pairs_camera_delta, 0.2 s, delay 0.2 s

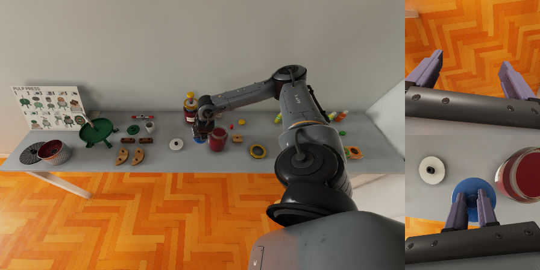R -13 2 845, -11 23 97, 96 -22 16, 20. L -503 621 444, -7 48 88, 30 -83 47, 94. Base. Head -68 54. Camera 875, 0 -59 -81

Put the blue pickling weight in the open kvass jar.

R: position x=+40 y=-25 z=-13 rotation rx=-0.1 ry=+3.1 rz=+4.5 grip=-10 | L: position x=+0 y=+0 z=+0 | base forward=+0 left=+0 turn_left=+0.0
